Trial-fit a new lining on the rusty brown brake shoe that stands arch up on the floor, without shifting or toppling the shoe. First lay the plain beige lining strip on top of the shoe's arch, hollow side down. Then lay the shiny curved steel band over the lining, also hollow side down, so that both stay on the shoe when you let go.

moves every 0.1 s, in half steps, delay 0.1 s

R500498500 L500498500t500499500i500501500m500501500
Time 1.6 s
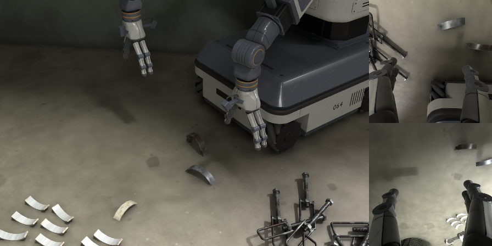C535 R460657559500600500555500416126t500425646i512574647m488574647e480588573 L542683495501600500445500584126t500575645i512426647m488426647e557607509

R496498512 L490496497498508499500t500491500i500509500m500509500
R493498532 L475496492496522498500t500488500i500512500m500512500
R486498558 L462496487495534497500t500489500i500511500m500511500
R480498580 L458496486495538497500t500492500i500511500m500511500
R475498593 L458494486495540497500t500494500i500511500m500511500
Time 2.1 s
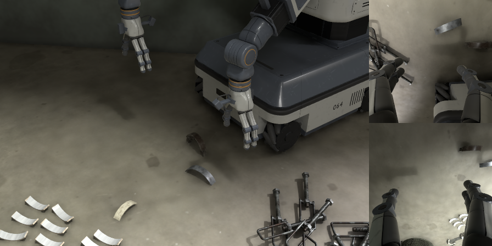C535 R458657567500600500555500416126t500425646i512574647m488574647e479588578 L536683493502600498460503592106t500562646i512439647m488439647e552607508

R474498601 L458494486496540496500t500494500i500511500m500511500
R474498601 L458494486496540496500t500494500i500511500m500511500
R475498595 L458494486495538497500t500493500i500511500m500511500
R481498578 L458494486495538497500t500492500i500511500m500511500
R486498558 L458494486495538497500t500492500i500511500m500511500
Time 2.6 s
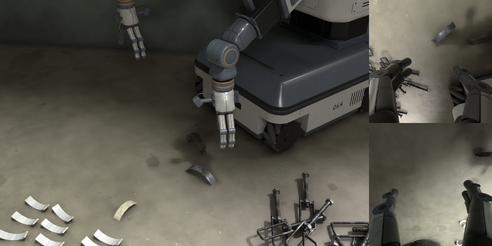C535 R452657591501600499555499416126t500425646i512574647m488574647e474588598 L526682489504600493493508599080t500553646i512456647m488456647e542608507

R491498536 L458496486495538497500t500491500i500512500m500512500
L460496486495540497500t500491500i500512500m500512500
L460494486495540497500t500491500i500505500m500505500
L458494486495538497500t500489500i500506500m500506500
L458494486495538497500t500488500
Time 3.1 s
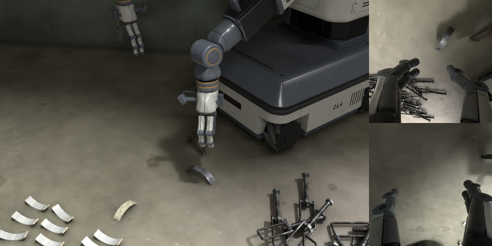C535 R450657597501600500555500416126t500425646i512574647m488574647e473588604 L515681486503599487528511595052t500539646i512470647m488470647e533608506

L459496484495538497500t500499499i500503499m500503499
L461494485495538497500t500496499i500505499m500505499
L458494486495540497500t500495500i500501500m500501500
L458494486495540497500t500495500i500502500m500502500
L458494486495538497500t500494499i500503500m500503500
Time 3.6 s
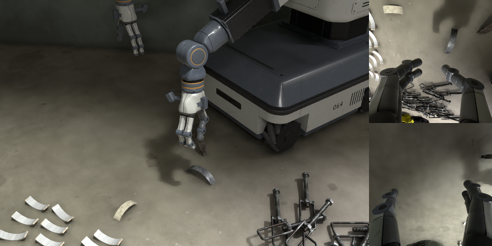C535 R450657597500600500555500416126t500425646i512574647m488574647e473588604 L503680481500598482561514578036t500529646i512475646m488475646e522608504

L460494486495538497500t500499500i500499500m500499500
L460494486496538496500
L459496484496540496500
L459494484495540497500
L458494486495538497500
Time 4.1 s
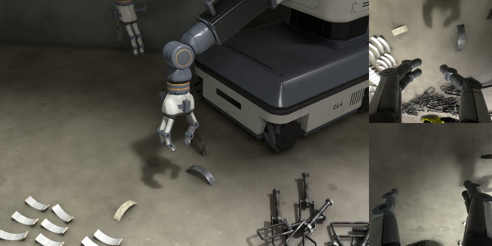C535 R450657597500600500555500416126t500425646i512574647m488574647e473588604 L493679477497598478584514552036t500527646i512474647m488474647e514609502

L460494486495538497500
L459496484495538497500
L461494485495538497500
L458494486495538497500
L460494486495540497500
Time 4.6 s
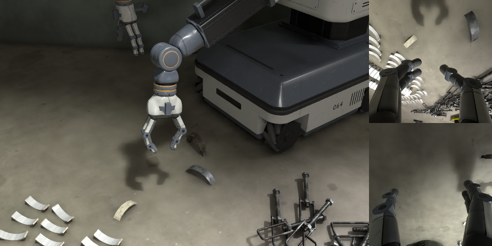C535 R450657597500600500555500416126t500425646i512574647m488574647e473588604 L482679474492597476597513521036t500527646i512474647m488474647e507609499

L459494484495540497500
L459494484495538497500
L459494484495538497500
L460494486495538497500
L460494486495540497500
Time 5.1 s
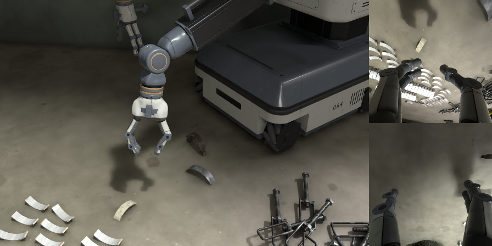C535 R450657597500600500555500416126t500425646i512574647m488574647e473588604 L473678470487596476599511490036t500527646i512474647m488474647e501609497

L461494485495540497500
L459494484495538497500
L459494484495538497500
L461494485496538498500
L462494486496536498500
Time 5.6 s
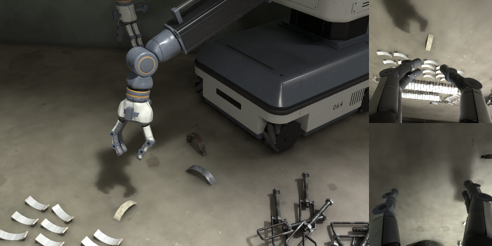C535 R450657597500600500555500416126t500425646i512574647m488574647e473588604 L462677467482596477590507457036t500527646i512474647m488474647e494609492

L474494489496526498500
L487496495
hold
hold
hold
hold
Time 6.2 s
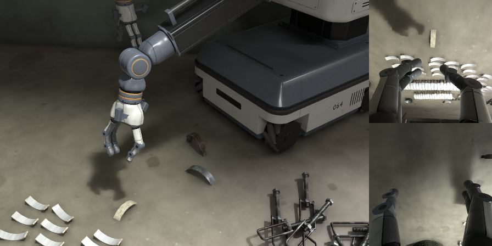C535 R450657597501600500555500416126t500425646i512574647m488574647e473588604 L457677465479595478583505444036t500527646i512474647m488474647e490609489

hold
R500496500 L502496501
R502494501 L502494501
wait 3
R500498500 L500498500
R500506500e500508500 L500506500e499508497
R500518500e500520500 L500518500e499520497
R500532500e500534500 L502532501e501534498
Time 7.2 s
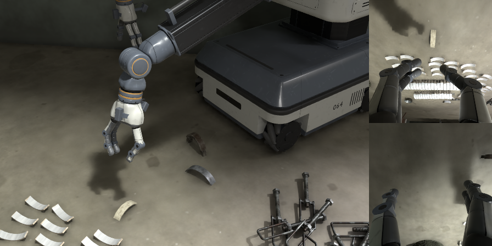C535 R450657597500600500555500416126t500425646i512574647m488574647e473588604 L458677465479595478583505444036t500527646i512474647m488474647e491609489

R500544500e500546500 L502544501e500546500
R500554500e500556500 L500554500e500556500
R500554500e500554500 L500554500e498556499
R500546500e500548500 L500546500e499548497
R502544501e502546501 L500544500e500548500
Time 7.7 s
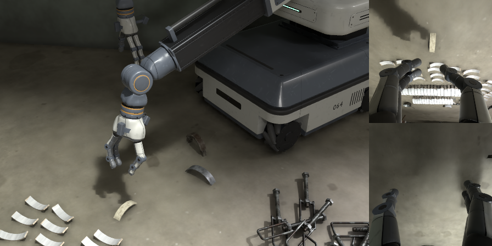C535 R450669597501600500555500416126t500425646i512574647m488574647e473600604 L458689465479595478583505444036t500527646i512474647m488474647e491621489

R502544501e502546501 L500542500e501546498
R500542500e500546500 L500542500e500544500
R500540500e500544500 L500540500e501542498
R500538500e500542500 L500538500e501542498
R500542500e500546500 L500542500e501544498
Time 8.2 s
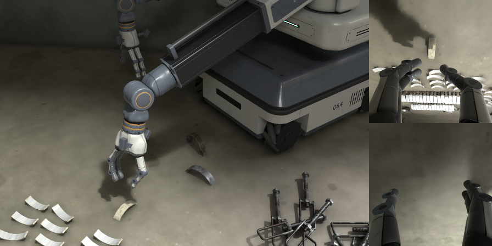C535 R450682597501600500555500416126t500425646i512574647m488574647e473614604 L458702465479595478583505444036t500527646i512474647m488474647e491635489

R500542500e500546500 L500542500e500544500
R500542500e500544500 L500540500e500544500
R500536500e500540500 L500534500e500538500
R500526500e502532501 L500526500e500530500
R500510500
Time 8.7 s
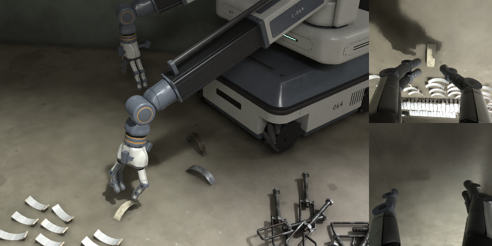C535 R450692597501600500555500416126t500425646i512574647m488574647e473622604 L458712465479595478583505444036t500527646i512474647m488474647e491643489

hold
hold
hold
hold
L501512503
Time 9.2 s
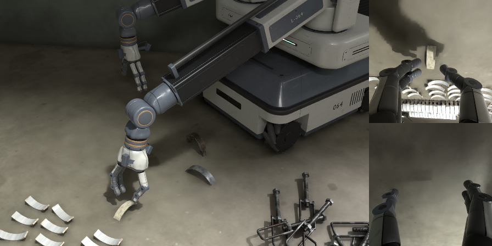C535 R450693597500600500555500416126t500425646i512574647m488574647e473624604 L458713465479595478583505444036t500527646i512474647m488474647e491645489

L500524504498500499500
L500534504
L498534504498500499500
L499530502
L501522503
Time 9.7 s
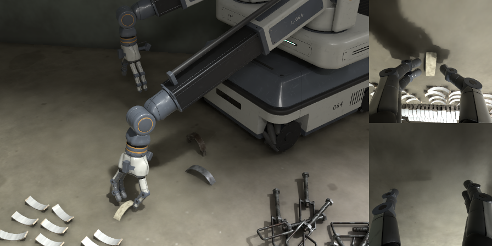C535 R450693597501600500555500416126t500425646i512574647m488574647e473624604 L458721466480595477583504444036t500527646i512474647m488474647e490652490

hold
L500500500
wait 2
Lt500491500i500508500m500508500
Lt500498500i500501500m500501500
Lt500498500i500502500m500502500
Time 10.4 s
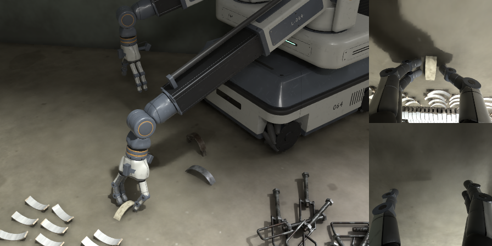C535 R450693597500600500555500416126t500425646i512574647m488574647e473624604 L458722466480595477583504444028t500523646i512477647m488478647e490653490

L500500500t500498499i500503499m500502499
Li500503500
Lm500502500
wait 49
L500498500
hold
hold
Lm500501500
L501498498
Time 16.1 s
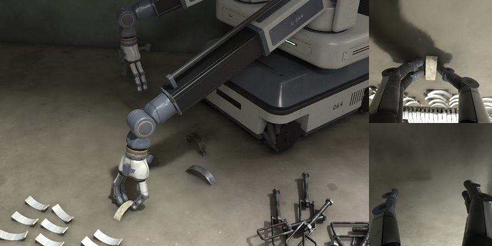C535 R450693597500600500555500416126t500425646i512574647m488574647e473624604 L458722466480595477583504444025t500521645i512478647m488480646e490653490

hold
Lt500499500i500502500
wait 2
Li500502500
hold
Lm500501500
Lt500499500
hold
Li500502499
Li500503499
hold
L498496499
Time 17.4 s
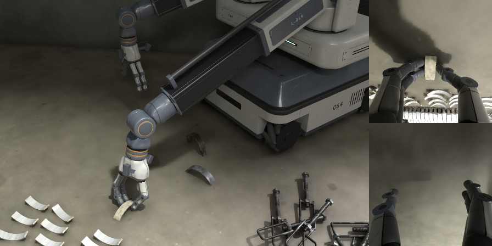C535 R450693597501600500555500416126t500425646i512574647m488574647e473624604 L458722466480595477583504444021t500519645i512481646m488481646e490653490

L498494499i500501500
hold
hold
Lm500501500
hold
Lt500499500
hold
hold
Li500501500
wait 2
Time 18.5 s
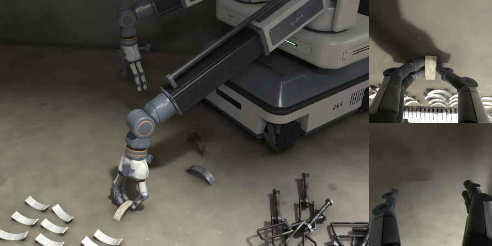C535 R450693597501600500555500416126t500425646i512574647m488574647e473624604 L457722466480595477583504444021t500519645i512481646m488481646e490653490

Lt500498500i500502500m500502500
hold
hold
Lt500497499i500502499m500502499
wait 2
L500484500i500502500
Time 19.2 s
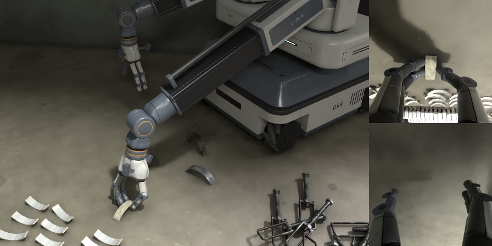C535 R450693597501600500555500416126t500425646i512574647m488574647e473624604 L457722466480595477583504444019t500519645i512482646m488482646e490653490

L500468500
L499446502500496500500
L502432505500488500500
L511418519500478500500
L522418536500470500500
